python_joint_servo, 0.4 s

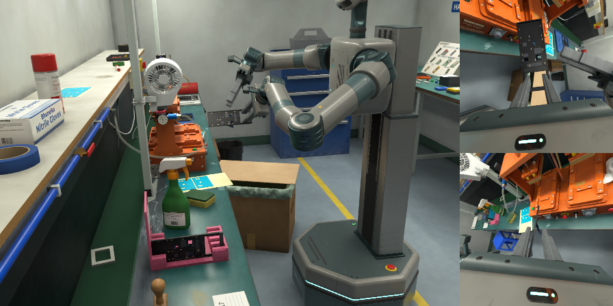R joints 77 54 -71 134 64 -61 95, 572 -106 244, 50 55 -67, 0 -77 -64, 30. L joints 66 37 -71 133 56 -58 103, 515 -43 190, 31 -73 -61, 0 -64 77, 32. Torso joints 630. Base. Camera 784 1658 632, -11 -94 -33, -99 13 -3
right.servo_j([1.344, 0.935, -1.236, 2.339, 1.114, -1.056, 1.655])
right.gripper.move(0.030)
left.servo_j([1.147, 0.642, -1.233, 2.315, 0.975, -1.012, 1.792])
left.gripper.move(0.032)
torso.move(0.630)
base.move(0.000, 0.000, 0.000)

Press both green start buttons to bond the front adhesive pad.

right.servo_j([1.343, 0.938, -1.235, 2.339, 1.116, -1.054, 1.652])
left.servo_j([1.146, 0.638, -1.235, 2.311, 0.973, -1.012, 1.792])
left.gripper.move(0.042)
